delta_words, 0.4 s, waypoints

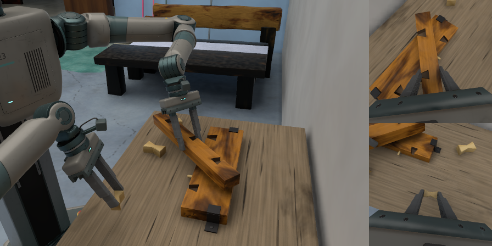R -193 585 610, 42 91 -2, -6 0 -100, 45. L 11 594 857, 22 91 -36, -85 0 -52, 56. Base. Camera 684, -1 51 86, 100 2 0

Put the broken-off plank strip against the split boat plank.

R up 1 close 14 L left 29 down 1 near 1 cw 29 close 15 B500500500
